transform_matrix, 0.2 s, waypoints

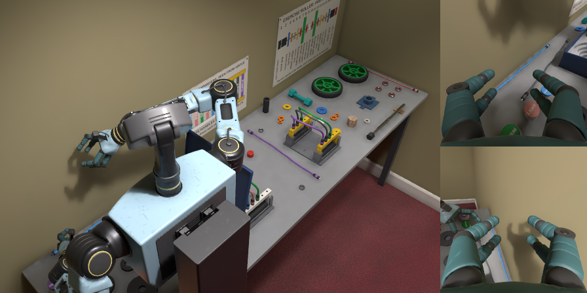R 499 -1 424, 53 64 -55, 85 -37 38, 44, tips 18 -30 131, 19 30 131, -19 30 131, -19 -30 131. L 445 134 158, 70 -57 -43, -68 -71 -16, 60, tips 18 38 131, 19 -38 131, -19 -38 131, -19 38 131. Base. Camera -557 435 1447, 51 -52 -68, -72 -70 0
right matrix: -0.041 0.847 0.531 0.499 0.670 -0.371 0.643 -0.001 0.741 0.382 -0.552 0.424; gripper: 0.044; thumb: 0.018 -0.030 0.131; index: 0.019 0.030 0.131; middle: -0.019 0.030 0.131; ring: -0.019 -0.030 0.131
left matrix: 0.215 -0.685 0.696 0.445 -0.408 -0.711 -0.573 0.134 0.887 -0.161 -0.432 0.158; gripper: 0.060; thumb: 0.018 0.038 0.131; index: 0.019 -0.038 0.131; middle: -0.019 -0.038 0.131; ring: -0.019 0.038 0.131
base: 0.000 0.000 0.000

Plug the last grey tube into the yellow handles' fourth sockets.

right matrix: 0.007 0.894 0.449 0.465 0.823 -0.260 0.506 -0.058 0.568 0.366 -0.737 0.366; gripper: 0.045
left matrix: 0.214 -0.684 0.697 0.444 -0.408 -0.711 -0.573 0.134 0.887 -0.162 -0.431 0.158
